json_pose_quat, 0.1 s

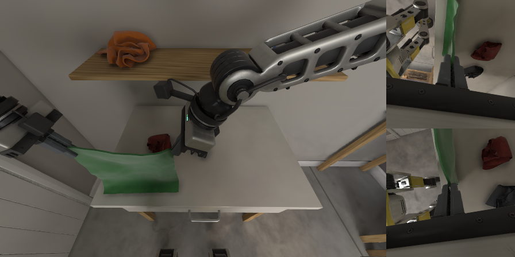R 302 39 1059, -2 47 -88, 100 3 0, 2. L 305 307 1042, -2 -37 -93, 100 -5 -1, 3. Base. Head 0 49. Camera 118 0 1344, 66 0 -75, 0 -100 0
{"right": {"position": [0.302, 0.039, 1.059], "rotation": [0.175, -0.676, -0.695, -0.169], "gripper": 0.002}, "left": {"position": [0.305, 0.307, 1.042], "rotation": [0.128, 0.710, 0.679, -0.139], "gripper": 0.003}, "base": [0.000, 0.000, 0.000], "head": [-0.001, 0.850]}

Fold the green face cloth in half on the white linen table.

{"right": {"position": [0.316, 0.039, 1.045], "rotation": [0.175, -0.676, -0.696, -0.170], "gripper": 0.003}, "left": {"position": [0.319, 0.307, 1.028], "rotation": [0.127, 0.710, 0.678, -0.138], "gripper": 0.000}}
